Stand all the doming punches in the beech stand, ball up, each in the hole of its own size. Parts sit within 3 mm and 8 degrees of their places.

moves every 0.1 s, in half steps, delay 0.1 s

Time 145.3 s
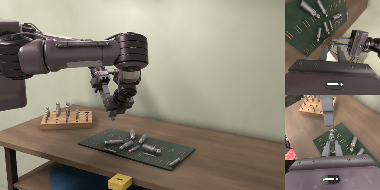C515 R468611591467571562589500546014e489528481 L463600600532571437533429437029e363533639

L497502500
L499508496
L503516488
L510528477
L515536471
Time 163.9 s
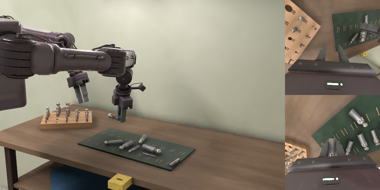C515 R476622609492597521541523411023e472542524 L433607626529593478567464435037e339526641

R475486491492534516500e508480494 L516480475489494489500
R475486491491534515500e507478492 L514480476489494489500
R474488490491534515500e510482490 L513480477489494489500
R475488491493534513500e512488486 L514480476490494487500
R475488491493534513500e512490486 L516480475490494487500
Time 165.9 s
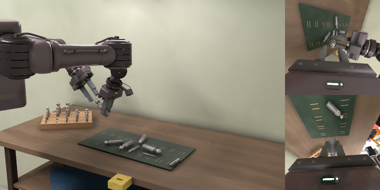C515 R460613602471594518447500415023e477535518 L448597609559571462560429462037e331532640

L523532484
L531540481502498499500
L525534483
L514524489
L505510496
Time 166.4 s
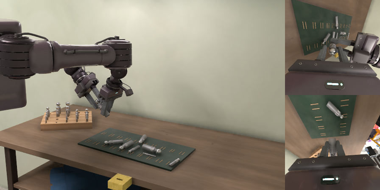C515 R460613602471594518447500415023e477535518 L455605605560571463560429462037e339535641

L497504500
hold
L497502500499500498463
hold
hold
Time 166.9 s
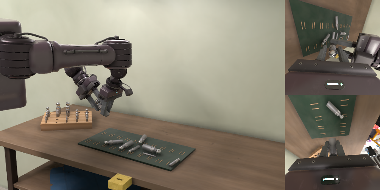C515 R459613602471594518447500415023e477535518 L456606604560570462559429462037e340536641

hold
L496500501
hold
R496500501500500500510
hold
hold
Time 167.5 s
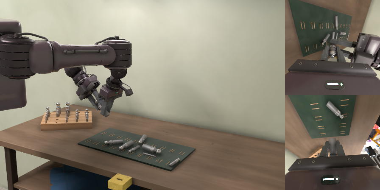C515 R459613602471594518447500415023e477535518 L456606604560570462559429462023e340536641

hold
R497502500
hold
R497500500 L497496502
R500492497 L489490506500500500500
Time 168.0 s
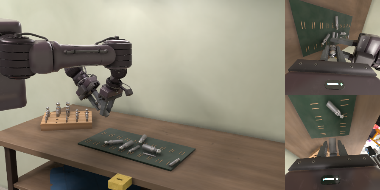C515 R459613602471594518447500415033e477535518 L456607604560570462559429462023e340536641

R503486498 L481486515501500502500
R505484494500496497500 L469484535504502505500
R510486490499490496500e510476490 L456484557509504511500
R511504489498482491500e500472497 L447494579514504517500
R511524489499476488500e497482502 L444506594517506522500
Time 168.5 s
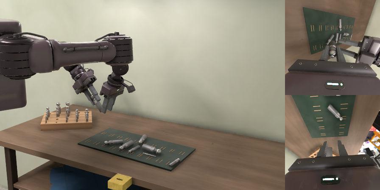C515 R462609600472595517452501413033e478532517 L449603614555576465563435457023e336533641

R511534489499474488500e500498503 L445512601520506525500
R511536489499472488500 L446512603520506525500
R512536486497472487500 L445512601518508526500
R512534486497472487500 L445510601521508527500e541470501
R510536487499472488500 L443510603521506527500e546470500
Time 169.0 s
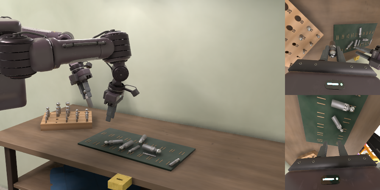C515 R466618597480598509476504403033e475530520 L434606641533592477573460444023e338527641

R510536487499474488500 L443508606521506527500e547474499
R511536489497474487500 L443510603520506525500e552480498
R513536487497472487500 L445512601520506525500e558480496
R513534487499472486500 L449518593518506524500e558490496
R510534487500472487500 L457526579516506521500e555500495
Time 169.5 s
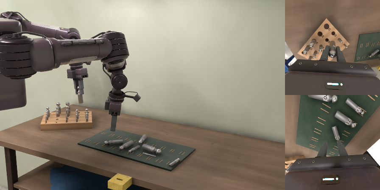C515 R470628593490599502503503400033e473531524 L420609669509599494575489435023e348521641

R511534489499474488500 L471548551510504513500
R510532490497476490500 L486562524506502505500
R507524492498482491500 L492554509
R502514496501488494500 L494536502
L497516500500500500500
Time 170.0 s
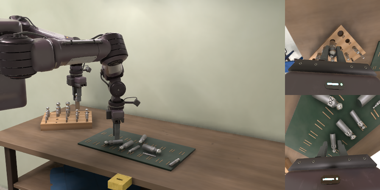C515 R473636590499600500525500403033e472532525 L415621679500600500574500433023e355525640

R499502498 L499504498
R497502500
R497502500499500498500
hold
hold
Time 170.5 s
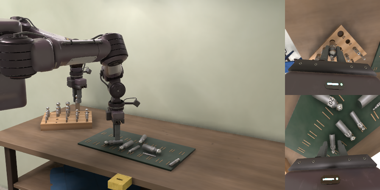C515 R473637590500600500526500403033e472533525 L415623679500600500574500433023e356526640

R496504501500502500500 L496504501
R497508500 L496510501
R497508500500502500500 L496512501
R498508501 L498512501
R496508501 L498510501
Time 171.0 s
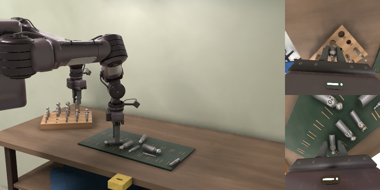C515 R473638590500600500525500403033e472533526 L415625679500600500574500433023e356527640

R497508500 L497510500
R497508500 L497510500
R497510500 L497512500
R497510500 L497514502
R497510500 L497512502
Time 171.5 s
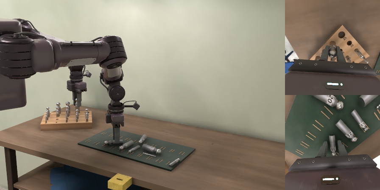C515 R473640590500600500524500403033e471535526 L415628679500600500574500433023e357528640

R497508500 L498510501
R498508501 L498510501
R498508501 L498512501
R497508500 L497510502
hold
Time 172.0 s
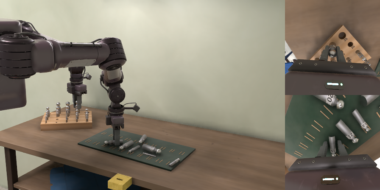C515 R473642590500600500524500403033e471536526 L415631679500600500574500433023e358530640

hold
R498500501500502500467 L498502501500500500510
L498502501500500500508
hold
hold
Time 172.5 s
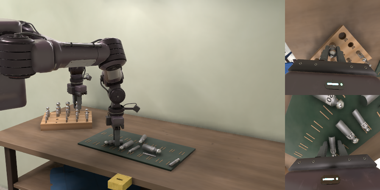C515 R473642590500600500524500403033e471537526 L415631679500600499574500433023e359531640

L496500501
R496502501
hold
hold
hold
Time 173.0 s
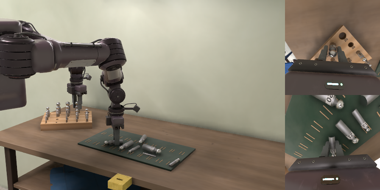C515 R473642590500600500524500403018e471537526 L415631679500600500574500433031e358531640

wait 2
R496490501 L497488500
R496478501 L497470500
R498462501501506504500 L499448493500500497500
R496454501501512512500 L504434482498498497500
R491456502502518519500 L516440459493498491500
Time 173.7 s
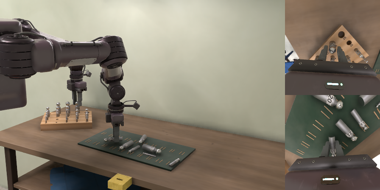C515 R473638590498600500522500402018e472534525 L415625678501600500574499433031e356527641

R490462503503522523500 L529454437488496484500
R486468508505524526500 L533468421484494479500e463490501
R480472513505526526500 L538472412483494478500e467494500
R477474516504526528500 L537474408483494478500
R476472518504524528500 L538474409482494476500
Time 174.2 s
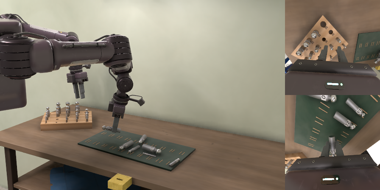C515 R470628592477597506500507400018e476534519 L423612660516598489575481437031e345523641

R476474518505526526500 L538474409482494476500
R475474520505526526500 L540472411482496476500
R476472518504524528500 L540472411482496476500
R476472518504524528500 L538472409483494478500
R478472520505526526500 L538472409483494478500e493506501
